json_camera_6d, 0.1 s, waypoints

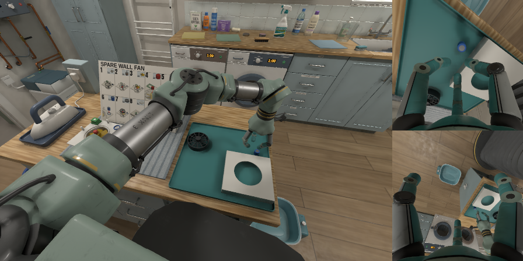R 471 91 231, 0 71 71, -93 -27 27, 142, tips 0 -82 147, 71 41 147, -71 41 147. L 239 53 654, 0 71 71, 74 47 -47, 32, tips 0 24 147, 20 -11 147, -21 -12 147. Base. Head 22 45. Camera 568, 0 -70 -71
{"right": {"position": [0.471, 0.091, 0.231], "rotation": [-0.376, 0.657, -0.653, -0.927, -0.265, 0.266], "gripper": 0.142, "thumb": [0.000, -0.082, 0.147], "index": [0.071, 0.041, 0.147], "middle": [-0.071, 0.041, 0.147]}, "left": {"position": [0.239, 0.053, 0.654], "rotation": [0.671, -0.523, 0.526, 0.741, 0.475, -0.474], "gripper": 0.032, "thumb": [0.000, 0.024, 0.147], "index": [0.020, -0.011, 0.147], "middle": [-0.021, -0.012, 0.147]}, "base": [0.000, 0.000, 0.000], "head": [0.385, 0.787]}

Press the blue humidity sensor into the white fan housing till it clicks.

{"right": {"position": [0.471, 0.091, 0.231], "rotation": [-0.376, 0.658, -0.653, -0.927, -0.265, 0.267], "gripper": 0.142, "thumb": [0.000, -0.082, 0.147], "index": [0.071, 0.041, 0.147], "middle": [-0.071, 0.041, 0.147]}, "left": {"position": [0.265, 0.062, 0.656], "rotation": [0.680, -0.522, 0.515, 0.733, 0.479, -0.482], "gripper": 0.032, "thumb": [0.000, 0.024, 0.147], "index": [0.021, -0.012, 0.147], "middle": [-0.021, -0.012, 0.147]}, "base": [0.000, 0.000, 0.000], "head": [0.381, 0.787]}
